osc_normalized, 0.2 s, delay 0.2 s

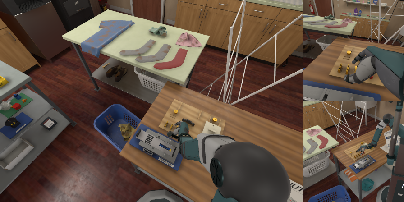R 104 554 89, -40 40 -83, 71 71 0, 30, tips 15 15 125, 15 78 126, 6 43 74. Base. Head 85 55. Camera -53 245 826, 5 57 -82, 100 -9 0

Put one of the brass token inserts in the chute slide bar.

[0.002, 0.000, -0.001, 0.000, 0.000, 0.000, 0.37, 0.000, 0.000, 0.000, 0.000, 0.000, 0.000, 0.000, 0.000, 0.000, 0.176, 0.006, 0.102, 0.000, 0.000]
